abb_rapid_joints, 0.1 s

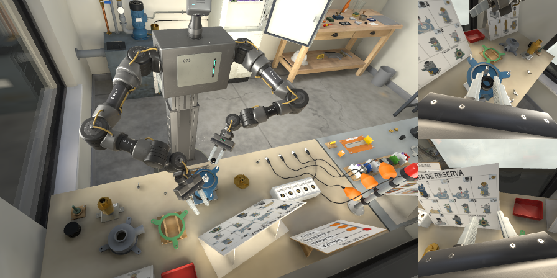R joints 71 39 -81 99 -36 -37 -79, 687 -170 258, 73 31 -62, 39 -92 0, 44. L joints 79 25 -114 123 -6 -50 -87, 475 -26 226, 52 -64 -56, -78 -63 0, 25. Torso joints 874. Base. Camera 985 -350 1082, -57 31 -76, 36 93 11
T_ROB_R: MoveAbsJ [71.5,39.3,-81.5,99.1,-35.8,-36.8,-79.4], vmax, fine, tool0;
T_ROB_R: g_MoveTo 43.6;
T_ROB_L: MoveAbsJ [78.5,24.8,-113.9,123.1,-6.2,-50.2,-87.4], vmax, fine, tool0;
T_ROB_L: g_MoveTo 24.9;
Set_torso [873.6];
Set_base [0.0,0.0,0.0];

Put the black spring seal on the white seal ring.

T_ROB_R: MoveAbsJ [71.5,39.2,-81.5,99.1,-35.9,-36.9,-79.3], vmax, fine, tool0;
T_ROB_L: MoveAbsJ [79.2,18.5,-112.0,115.5,-10.9,-49.2,-80.9], vmax, fine, tool0;
T_ROB_L: g_MoveTo 0.0;
